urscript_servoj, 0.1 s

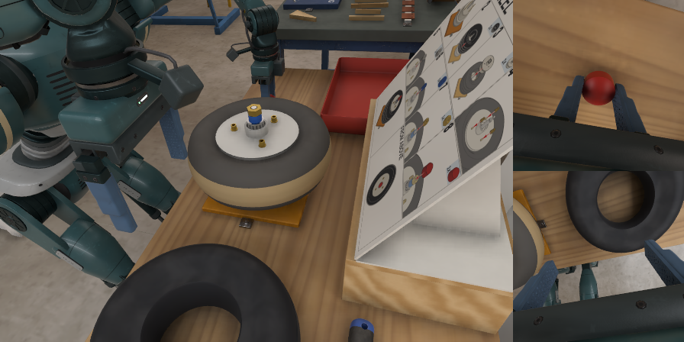R joints 139 48 -124 91 -60 96 -146, 457 -297 266, 1 -1 -100, 0 -100 1, 110. L joints 113 61 -124 114 -85 73 -130, 408 285 33, 0 0 -100, 0 100 0, 37. Torso joints 259. Base. Camera 685 -541 529, -29 70 -65, 95 30 -10
servoj([2.4324, 0.8445, -2.1579, 1.5833, -1.0466, 1.6738, -2.5429]) # right
rq_move(0) # right
servoj([1.9727, 1.0605, -2.1706, 1.9953, -1.4858, 1.2694, -2.2774]) # left
rq_move(169) # left
set_torso([0.259])
set_base([0.000, 0.000, 0.0000])

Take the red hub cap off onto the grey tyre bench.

servoj([1.9281, 1.0531, -2.1823, 1.9881, -1.5227, 1.2262, -2.2672]) # left
rq_move(193) # left
